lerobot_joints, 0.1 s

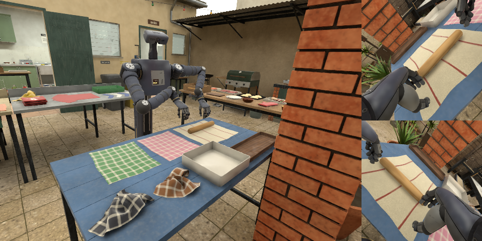R joints 53 10 -89 124 16 -103 83, 355 72 101, 3 1 -100, 96 26 3, 49, tips 15 14 125, 21 77 125, 4 80 125, -12 80 122, -27 82 110. L joints 48 93 -92 138 12 -39 73, 345 316 68, 3 0 -100, -98 18 -3, 34, tips 15 -22 124, 21 -71 125, 4 -71 125, -12 -71 122, -28 -73 109. Torso joints 722. Base. Camera 1330 -852 529, -70 64 -32, 67 74 4
{"right_j1.pos": 52.7, "right_j2.pos": 10.3, "right_j3.pos": -88.5, "right_j4.pos": 123.7, "right_j5.pos": 15.5, "right_j6.pos": -103.4, "right_j7.pos": 82.9, "right_grip.pos": 51, "right_thumb_x.pos": 15.0, "right_thumb_y.pos": 14.3, "right_thumb_z.pos": 124.5, "right_index_x.pos": 21.0, "right_index_y.pos": 77.4, "right_index_z.pos": 125.4, "right_middle_x.pos": 4.0, "right_middle_y.pos": 79.7, "right_middle_z.pos": 125.4, "right_ring_x.pos": -12.5, "right_ring_y.pos": 79.7, "right_ring_z.pos": 121.7, "right_little_x.pos": -26.9, "right_little_y.pos": 82.2, "right_little_z.pos": 109.9, "left_j1.pos": 48.4, "left_j2.pos": 93.2, "left_j3.pos": -92.4, "left_j4.pos": 138.3, "left_j5.pos": 11.9, "left_j6.pos": -39.2, "left_j7.pos": 73.0, "left_grip.pos": 36, "left_thumb_x.pos": 15.4, "left_thumb_y.pos": -21.7, "left_thumb_z.pos": 124.4, "left_index_x.pos": 20.9, "left_index_y.pos": -70.7, "left_index_z.pos": 125.0, "left_middle_x.pos": 4.1, "left_middle_y.pos": -71.2, "left_middle_z.pos": 125.2, "left_ring_x.pos": -12.3, "left_ring_y.pos": -70.9, "left_ring_z.pos": 122.0, "left_little_x.pos": -27.7, "left_little_y.pos": -72.9, "left_little_z.pos": 109.1, "t1.pos": 722.0, "forward.pos": 0.0, "left.pos": 0.0, "turn_left.pos": 0.0}

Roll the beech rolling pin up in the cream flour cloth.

{"right_j1.pos": 51.3, "right_j2.pos": 10.5, "right_j3.pos": -90.6, "right_j4.pos": 122.8, "right_j5.pos": 12.6, "right_j6.pos": -101.8, "right_j7.pos": 83.6, "right_grip.pos": 37, "right_thumb_x.pos": 15.0, "right_thumb_y.pos": 23.3, "right_thumb_z.pos": 124.5, "right_index_x.pos": 21.0, "right_index_y.pos": 72.4, "right_index_z.pos": 125.4, "right_middle_x.pos": 4.0, "right_middle_y.pos": 74.7, "right_middle_z.pos": 125.4, "right_ring_x.pos": -12.5, "right_ring_y.pos": 74.7, "right_ring_z.pos": 121.7, "right_little_x.pos": -27.9, "right_little_y.pos": 73.2, "right_little_z.pos": 108.9, "left_j1.pos": 47.8, "left_j2.pos": 92.4, "left_j3.pos": -93.1, "left_j4.pos": 137.8, "left_j5.pos": 9.7, "left_j6.pos": -39.4, "left_j7.pos": 74.4, "left_grip.pos": 14, "left_thumb_x.pos": 16.4, "left_thumb_y.pos": -41.7, "left_thumb_z.pos": 119.4, "left_index_x.pos": 20.9, "left_index_y.pos": -60.7, "left_index_z.pos": 123.0, "left_middle_x.pos": 4.1, "left_middle_y.pos": -67.2, "left_middle_z.pos": 124.2, "left_ring_x.pos": -12.3, "left_ring_y.pos": -70.7, "left_ring_z.pos": 122.1, "left_little_x.pos": -27.6, "left_little_y.pos": -72.7, "left_little_z.pos": 109.0, "t1.pos": 722.0, "forward.pos": -0.1, "left.pos": 0.0, "turn_left.pos": 0.0}
